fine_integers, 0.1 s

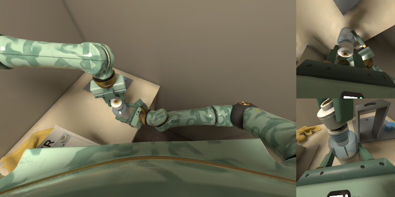R 324 118 63, 36 86 -37, 92 -39 0, 68. L 328 122 160, -15 -3 -99, 20 -98 0, 45. Base. Camera 113 -2 587, 47 -2 -88, -4 -100 0
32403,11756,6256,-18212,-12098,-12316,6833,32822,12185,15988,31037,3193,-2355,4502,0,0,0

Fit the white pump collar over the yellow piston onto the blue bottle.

32420,11779,6216,-18225,-12108,-12289,6216,32573,12131,15825,30764,3160,-3884,3807,4,6,-2
